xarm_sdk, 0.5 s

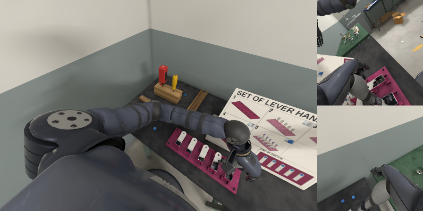R 617 -614 1127, 38 57 -73, 70 -69 -17, 96, tips 15 -12 123, 21 106 124, 4 106 125, -13 107 122, -28 104 102. L 332 -177 961, -2 -1 -100, 3 100 -1, 63, tips 15 7 124, 15 -98 126, 6 -44 75, -10 -40 66, -21 -39 60. Base. Head 35 52. Camera 112 42 1458, 50 35 -79, 57 -82 0
right.set_servo_cartesian([616.9, -613.9, 1127.3, -167.1, -41.2, 37.0])
right.set_gripper_position(850)
right.move_thumb(15.0, -12.0, 123.1)
right.move_index(21.1, 105.7, 124.2)
right.move_middle(4.0, 106.4, 125.3)
right.move_ring(-12.5, 106.7, 121.6)
right.move_little(-28.1, 104.4, 102.2)
left.set_servo_cartesian([332.2, -177.0, 961.2, -179.2, -1.0, 178.3])
left.set_gripper_position(561)
left.move_thumb(15.1, 7.5, 124.0)
left.move_index(15.3, -98.1, 126.1)
left.move_middle(6.2, -43.7, 74.8)
left.move_ring(-9.6, -39.8, 66.2)
left.move_little(-21.4, -39.1, 59.8)
base.move(0.0, 0.0, 0.0)
head.move(35.0, 52.1)

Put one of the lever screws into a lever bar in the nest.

right.set_servo_cartesian([616.9, -613.8, 1127.4, -167.1, -41.2, 37.0])
right.move_index(21.1, 105.6, 124.2)
right.move_ring(-12.6, 106.7, 121.6)
left.set_servo_cartesian([348.4, -109.8, 967.9, -179.2, -0.9, 177.2])
left.set_gripper_position(245)
left.move_thumb(15.1, -19.1, 124.4)
left.move_index(15.3, -77.0, 125.3)
left.move_middle(6.1, -43.7, 74.6)
left.move_ring(-9.6, -39.9, 66.4)
left.move_little(-21.3, -39.1, 59.9)
